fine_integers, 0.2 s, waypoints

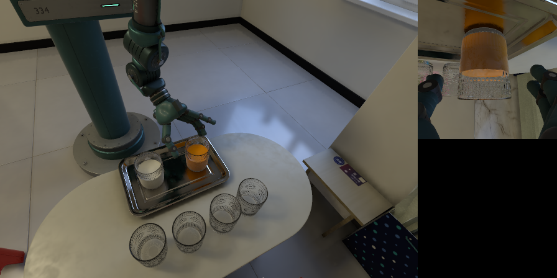R 519 224 480, 66 29 -69, -41 91 0, 104, tips 0 -64 145, 35 98 133, 12 59 147, -12 58 147, -35 98 133. Camera 925 56 990, -57 34 -75, 45 89 7
51920,22384,47987,-4859,22889,2067,10406,0,-6377,14462,3455,9789,13329,1152,5870,14695,-1152,5829,14698,-3454,9789,13329

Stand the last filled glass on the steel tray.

48212,20736,50855,-4952,23413,2011,10850,0,-6577,14462,3454,10189,12929,1151,6049,14681,-1152,5993,14684,-3454,10189,12929
